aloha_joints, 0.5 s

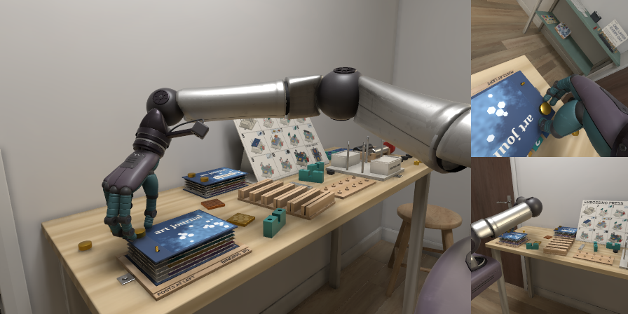R joints 24 75 82 70 -39 72 -70, 571 216 67, 1 0 -100, -31 95 0, 31, tips 15 24 124, 24 70 125, 6 70 125, -10 40 66, -21 39 60. Torso joints 585. Base. Camera 83 433 298, 71 -67 -21, -69 -72 -3
[0.415, 1.311, 1.426, 1.225, -0.679, 1.251, -1.216, 0.33, 0.015, 0.024, 0.124, 0.024, 0.070, 0.125, 0.006, 0.070, 0.125, -0.010, 0.040, 0.066, -0.021, 0.039, 0.060, 0.585, 0.000, 0.000, 0.000]

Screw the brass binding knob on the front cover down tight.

[0.416, 1.312, 1.423, 1.230, -0.678, 1.247, -1.211, 0.23, 0.015, 0.029, 0.124, 0.024, 0.065, 0.125, 0.006, 0.064, 0.125, -0.010, 0.040, 0.066, -0.021, 0.039, 0.059, 0.585, 0.000, 0.000, 0.000]
